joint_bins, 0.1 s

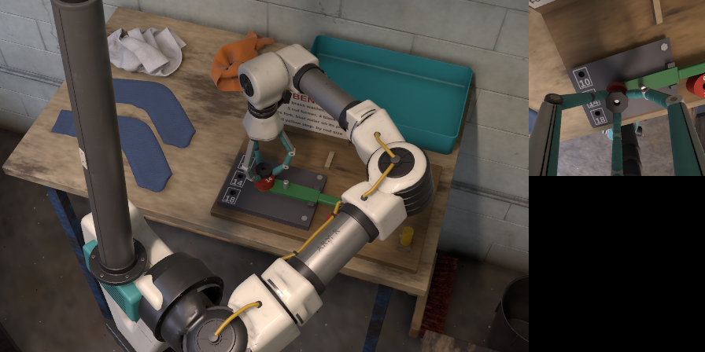R joints 110 5 -99 89 -76 82 10, 444 151 99, 0 0 -100, -31 -95 0, 33, tips 0 -23 198, 20 12 199, -19 12 199. Torso joints 272. Camera -170 -567 1330, 39 46 -80, 75 -66 -1

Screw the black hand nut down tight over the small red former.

130 128 126 128 130 126 164 27 128 128 128 128 128 128 128 128 128 128
